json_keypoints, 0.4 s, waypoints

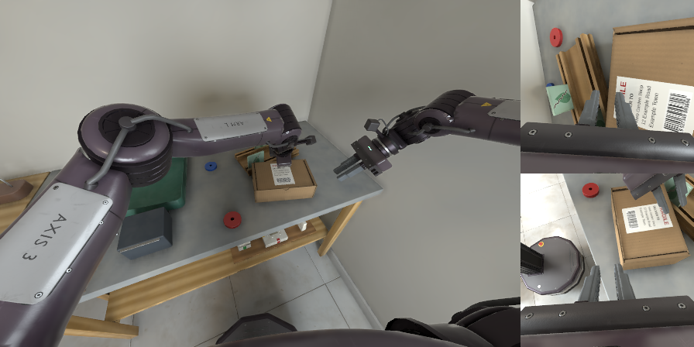R 484 -312 169, 6 65 -76, 100 -8 1, 20. L 646 -171 120, 57 -20 -80, -81 3 -59, 22. Base. Camera 138 -15 553, 70 -9 -71, -13 -99 0
{"right": {"points": [477.3, -390.2, 259.6, 464.1, -310.8, 168.3, 503.9, -313.9, 168.7]}, "left": {"points": [578.0, -146.6, 215.8, 629.3, -170.3, 107.9, 663.3, -171.7, 132.6]}, "base": [0.0, 0.0, 0.000]}

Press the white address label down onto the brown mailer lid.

{"right": {"points": [475.6, -389.7, 260.6, 462.4, -310.4, 169.3, 502.3, -313.5, 169.6]}, "left": {"points": [550.9, -145.9, 281.5, 586.8, -169.0, 162.3, 651.8, -171.8, 209.6]}, "base": [-0.1, 0.1, 0.000]}
